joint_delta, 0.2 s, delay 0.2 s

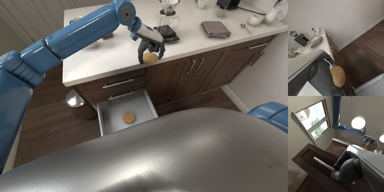R joints -29 25 -39 89 18 53 -15, 329 -49 40, 78 46 -42, 37 21 91, 0, tips 22 51 175, 24 69 177, 9 64 89, -14 61 80, -31 59 72. L joints 78 9 -75 92 83 -67 -9, 617 -246 472, 0 1 -100, -2 100 1, 61, tips 21 -9 177, 21 -120 178, 9 -63 94, -14 -59 84, -31 -58 76. Torso joints 295. Camera 121 -26 921, 51 -18 -84, -34 -94 0

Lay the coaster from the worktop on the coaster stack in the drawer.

R498502501505500495498500t499535485i505474488m500500500r500500499l501500500 L484564497655463493597485t500495500i500505500m500500500r500500500l500500500
